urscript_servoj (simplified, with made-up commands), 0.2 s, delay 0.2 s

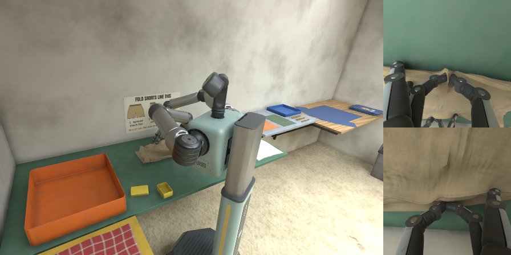R joints 102 37 -123 80 -61 7 56, 646 -311 19, 15 -3 -99, 22 98 0, 0, tips 0 -9 142, 23 86 142, 0 3 142, -23 83 143. L joints 101 -23 -111 84 -67 -2 92, 421 -210 19, 24 -6 -97, 28 96 1, 0, tips 0 12 143, 23 -88 140, 0 -6 144, -23 -78 145. Torso joints 666. Base. Camera -324 871 830, 47 -78 -42, -84 -54 7
right: servoj([1.7888, 0.6487, -2.1478, 1.3906, -1.0677, 0.1152, 0.9819])
right: rq_move(255)
right: set_thumb([0.000, -0.009, 0.142])
right: set_index([0.023, 0.086, 0.142])
right: set_middle([0.000, 0.003, 0.142])
right: set_ring([-0.023, 0.083, 0.143])
left: servoj([1.7572, -0.4101, -1.9316, 1.4649, -1.1699, -0.0351, 1.6014])
left: rq_move(255)
left: set_thumb([0.000, 0.012, 0.143])
left: set_index([0.023, -0.088, 0.140])
left: set_middle([0.000, -0.006, 0.144])
left: set_ring([-0.023, -0.078, 0.145])
set_torso([0.666])
set_base([0.000, 0.000, 0.0000])

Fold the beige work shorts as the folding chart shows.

right: servoj([1.7985, 0.6311, -2.1437, 1.3493, -1.0997, 0.1698, 0.9587])
right: rq_move(221)
right: set_thumb([0.000, -0.019, 0.145])
right: set_index([0.023, 0.104, 0.128])
right: set_middle([0.000, 0.017, 0.146])
right: set_ring([-0.023, 0.101, 0.130])
left: servoj([1.7556, -0.4105, -1.9332, 1.4639, -1.1680, -0.0360, 1.6007])
left: set_thumb([0.000, -0.007, 0.133])
left: set_index([0.023, -0.089, 0.141])
left: set_middle([0.000, 0.022, 0.126])
set_base([0.000, 0.000, -0.0001])
